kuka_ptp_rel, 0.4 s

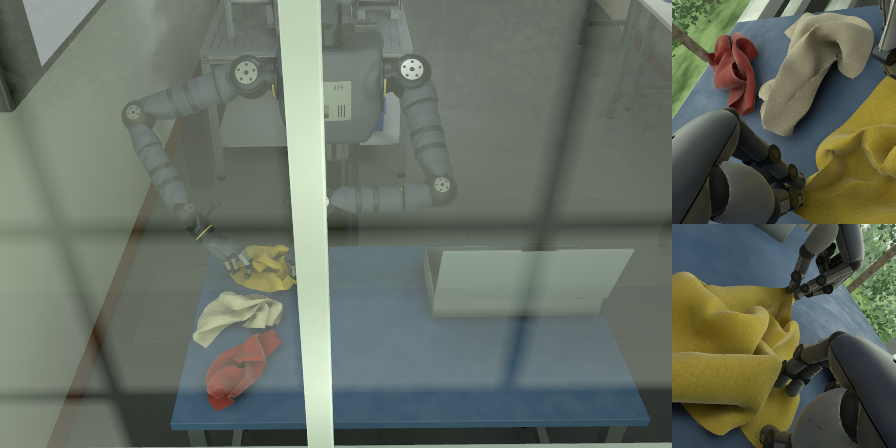R joints 39 73 -84 105 135 -19 -88, 389 -248 20, 10 22 -97, 42 88 24, 34, tips 16 25 124, 23 74 126, 7 74 125, -10 41 66, -21 39 60. L joints 51 17 -87 103 20 -69 59, 444 -75 53, 0 0 -100, -85 52 0, 0, tips 15 -37 125, 24 -47 125, 5 -45 124, -10 -43 56, -22 -42 51. Torso joints 762. Base. Camera 1815 106 1272, -80 -4 -60, -4 100 -2

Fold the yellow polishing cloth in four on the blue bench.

R: PTP_REL {A1 4.56, A2 -0.02, A3 -5.03, A4 1.27, A5 -7.25, A6 2.72, A7 9.31}
R: GRIP(42.5)
R: SET_thumb({thumb_x -0.8, thumb_y -2.6, thumb_z -0.7})
